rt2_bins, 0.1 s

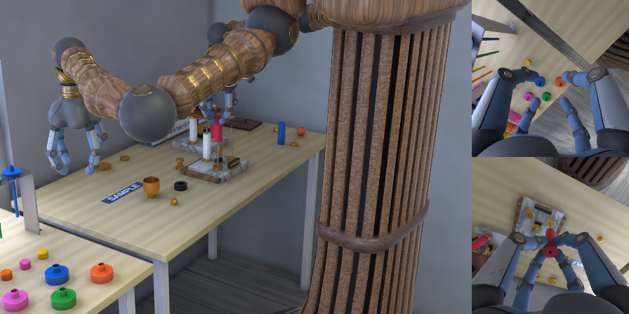R 524 -77 217, 0 0 -100, 26 97 0, 23, tips 0 -21 178, 22 -1 177, 0 22 178, -22 0 177. L 446 561 268, 0 0 -100, 0 -100 0, 69, tips 0 45 179, 44 0 179, 0 -44 179, -44 0 179. Base. Camera -778 1442 874, 58 -72 -37, -77 -63 2

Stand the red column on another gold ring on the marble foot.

0 128 128 115 128 128 128 245 128 128 128 127 128 127 127 127 127 129 128 127 128 128 128 128 128 128 164 128 128 128 128 128 128 128 128 128 128 128 128 128 128 128
